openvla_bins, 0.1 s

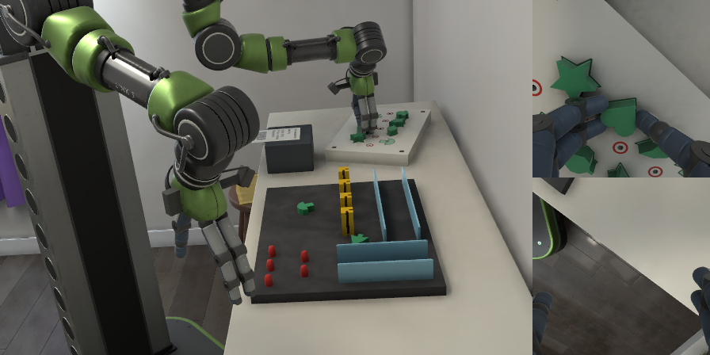R -77 123 894, 10 90 43, 63 27 -73, 126, tips 0 -75 146, 12 74 147, -12 74 147. L 245 -129 1650, 12 91 40, -21 -37 90, 24, tips 0 20 144, 12 -20 146, -12 -20 147. Base. Camera 656, -11 -90 -42

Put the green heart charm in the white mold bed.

128 128 128 128 128 128 255 128 128 128 128 128 128 128 128 128 128 128 128 128 128 128 59 128 129 128 128 127 128 128 127 128 128 128 128
